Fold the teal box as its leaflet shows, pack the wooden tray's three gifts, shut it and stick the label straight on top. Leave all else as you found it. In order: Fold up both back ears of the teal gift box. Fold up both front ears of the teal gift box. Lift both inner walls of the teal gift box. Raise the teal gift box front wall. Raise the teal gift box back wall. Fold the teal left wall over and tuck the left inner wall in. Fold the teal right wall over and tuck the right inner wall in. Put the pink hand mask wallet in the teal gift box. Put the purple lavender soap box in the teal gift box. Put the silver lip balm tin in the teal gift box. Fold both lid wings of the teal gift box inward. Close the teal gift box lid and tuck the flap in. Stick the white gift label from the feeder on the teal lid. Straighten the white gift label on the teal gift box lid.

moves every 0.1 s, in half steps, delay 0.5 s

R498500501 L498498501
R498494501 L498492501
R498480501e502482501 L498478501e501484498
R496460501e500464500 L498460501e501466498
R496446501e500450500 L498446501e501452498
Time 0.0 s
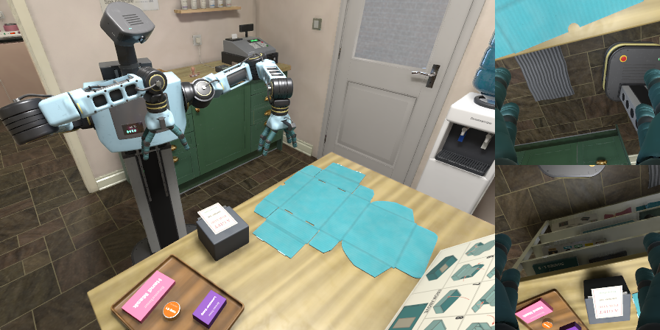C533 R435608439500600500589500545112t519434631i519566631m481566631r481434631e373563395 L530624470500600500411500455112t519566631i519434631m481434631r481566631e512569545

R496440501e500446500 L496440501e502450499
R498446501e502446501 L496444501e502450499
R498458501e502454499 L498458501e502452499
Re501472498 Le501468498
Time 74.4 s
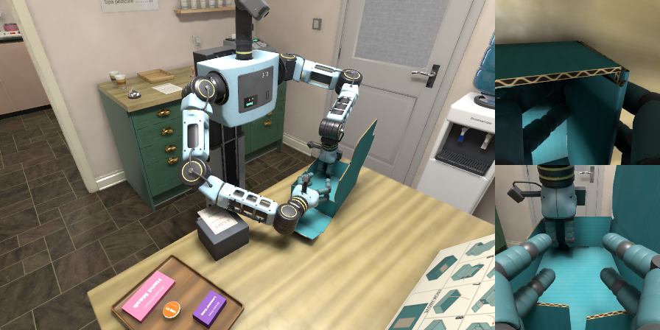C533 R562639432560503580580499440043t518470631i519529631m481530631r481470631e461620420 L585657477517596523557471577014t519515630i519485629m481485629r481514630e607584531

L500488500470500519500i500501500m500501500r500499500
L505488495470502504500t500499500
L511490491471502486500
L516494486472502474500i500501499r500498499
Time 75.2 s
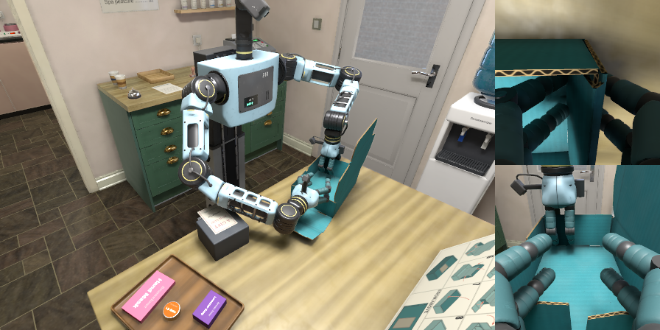C533 R561639432560503580580499440043t518470631i519529631m481530630r481470631e461620420 L585655477508600503559493580015t519516630i519484630m481484630r481516631e611584542

Rm500499500 L518496486470502467500e499504504
L516496486472502467500t500498499i500503499
Rr500498499 L516496486472502467500t500498499r500497499
L519496484472502467500
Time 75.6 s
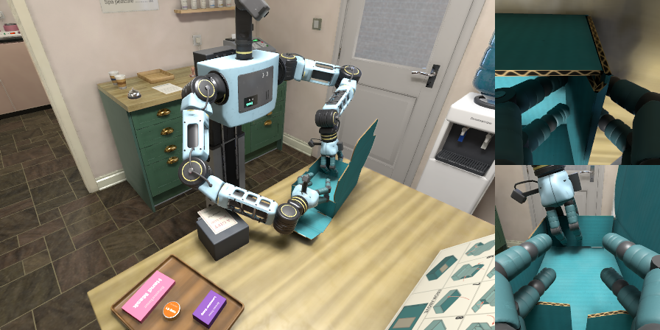C533 R562639432560503580580499440043t518470631i519529631m481531631r481471631e461620420 L589654474526596486559495580016t519516630i519484629m481485629r481516630e611584546

L518496486471500469500t500498499i500504499
Rr500497500 L513496489479500478500t500502501i500498501m500496502r500502501
Rr500496500 Lt500500501i500502500m500501500r500498500
Lt500497500i500505499m500504499r500496499
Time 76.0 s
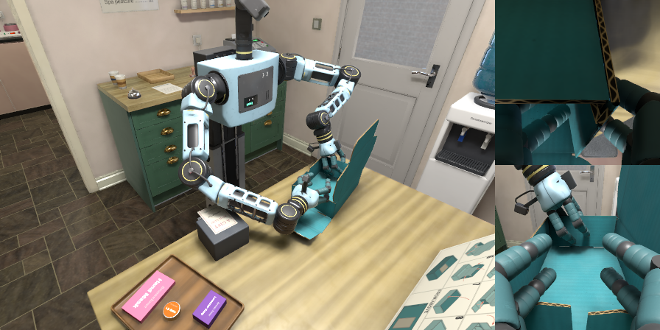C533 R562639432560503580580499440043t518470631i519529631m481530631r481471631e461620420 L592653471544585470559498580015t519515630i519484629m481486629r481515629e611584547

Lt500497499
Rr500496501 Li500504500m500503500r500497500
Lt500499500i500502500m500500501r500499500
Rr500496501 Lt500500501i500500501m500498501r500500501
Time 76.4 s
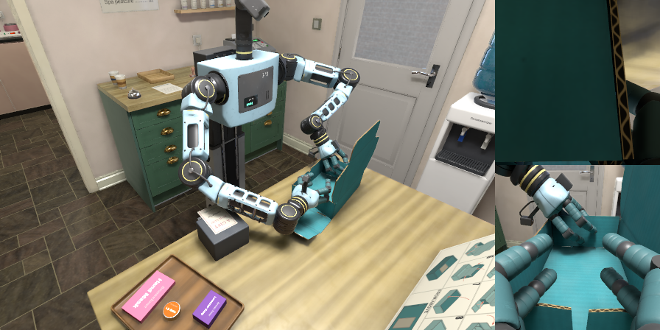C533 R562639432560503580580499440043t518470631i519529631m481530631r481472631e461620420 L595652469556572458560500580016t519516630i519484630m481484630r481514629e611587547

Rm500498499 Lt500499500i500502500m500500501r500499500
L500502500t500496499i500507498m500505498r500494498
L499506502t500494497i500511496m500509496r500490496
L499508502499500498500
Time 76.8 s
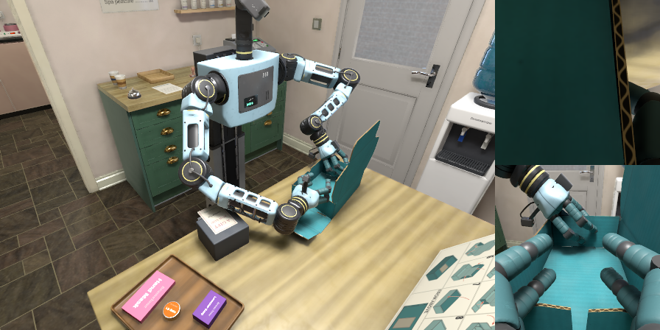C533 R562639432560503580580499440043t518470631i519529631m481530631r481470631e461620420 L595652469557571458560500580014t519515630i519485630m481487629r481513630e611588547

L499508502t500495498m500507497
Rm500501500 L499508502i500507497
Rr500497500 L499510502
Rm500501501 L499512502500500500500
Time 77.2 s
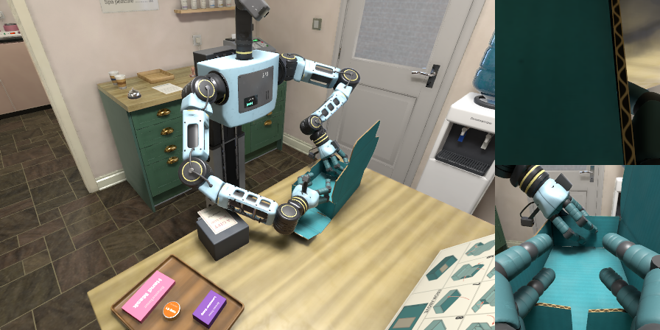C533 R562639432560503580580499440043t518470631i519529631m481529631r481470631e461620420 L595652469557571458560500580013t519515630i519486630m481487630r481513630e611588547

L499512502
L499512502
hold
hold
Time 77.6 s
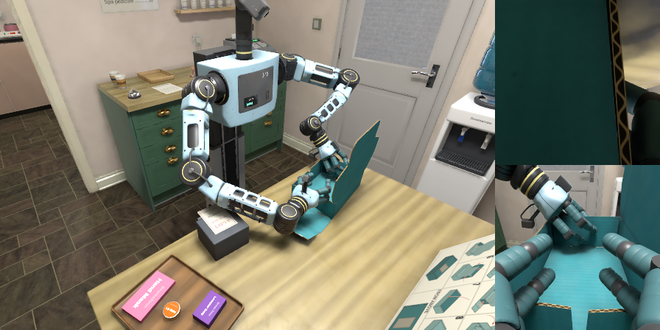C533 R562639432560503580580499440043t518470631i519529631m481529630r481470631e461620420 L596653469558570457560500580009t519513629i519488629m481488629r481511629e611588547

L499514502t500497499i500505498m500505498r500494497
Rm500499500
Rr500496499 L498518501i500503499m500504499r500495498
L498518501t500498500
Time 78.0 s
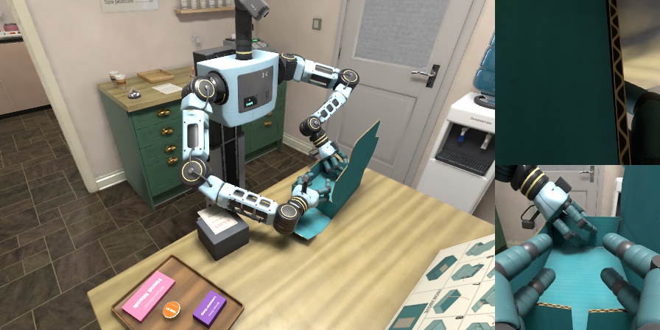C533 R562639432560503580580499440043t518470631i519529631m481531631r481470631e462620420 L596653469558569457560500580009t519513629i519488629m481489629r481511629e610588547

L498520501i500504499r500495499
L499520502
Rm500498499 L499518502
hold
Rr500495501
Rm500499500 L499516502497502497500i500503499m500503499r500495498
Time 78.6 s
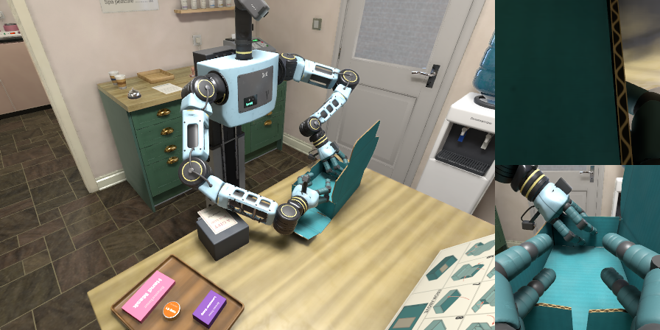C533 R562639432560503580580499440043t518470631i519529631m481531631r481471631e462620420 L596654469558570457559500581009t518514629i519488629m481488629r481512629e610589547

Rr500495501
Rr500495501
hold
L501516502
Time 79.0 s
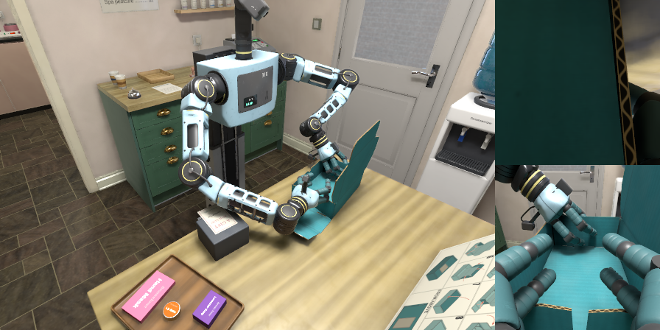C533 R561639432560503580580499440043t518470631i519529631m481529631r481471630e462620420 L595654469557571459559500581009t518514630i519489629m481489629r481512629e610589547

Rm500500501 L501518502
L501520502
L499522502
Rr500496500 L500524500
L502524501
Rm500499499 L502524501
hold
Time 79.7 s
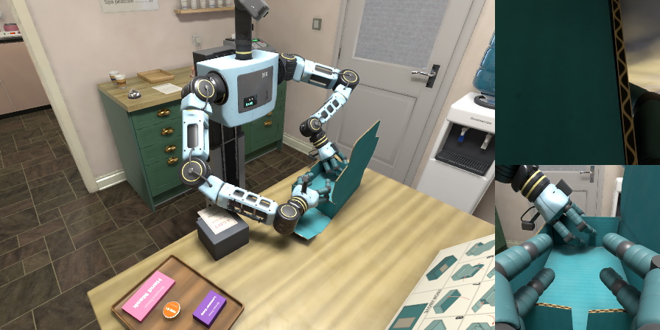C533 R561639432560503580580499440043t518470631i519529631m481530631r481470631e462620420 L595654469557571459559499581009t518514630i519489629m481489629r481512629e610589546

hold
R499510504502500501500
Rm500499500
hold
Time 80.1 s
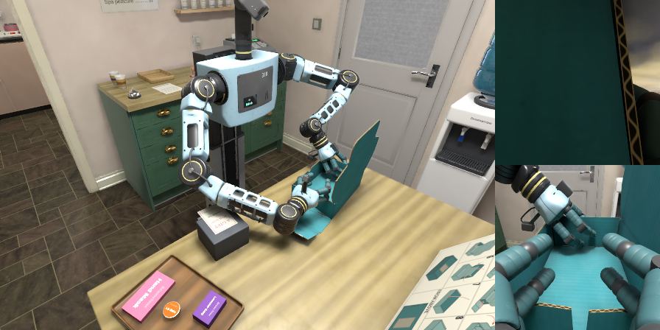C533 R561639432560503580580499440043t518470631i519529631m481531632r481470631e462620420 L595655469557572460559499581008t518515630i519491628m481490628r481513629e610589546

Rr500497499 L501520502491504493500
L501520502490504491500
L501522502488504490500
L501522502488504490500
